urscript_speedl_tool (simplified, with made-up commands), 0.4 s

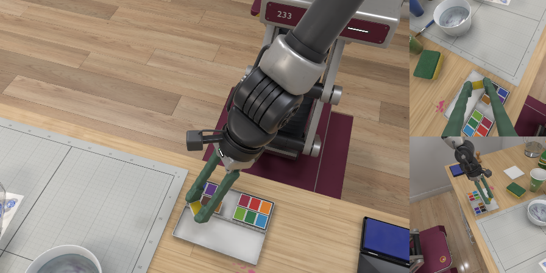R -9 663 351, -38 91 -16, -39 0 92, 27. Camera 729, 0 79 61, 100 0 0

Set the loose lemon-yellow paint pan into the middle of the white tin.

speedl(in_tool([-0.082, 0.009, -0.032, -0.48, 0.00, 1.06]), a=5)
rq_move(193)
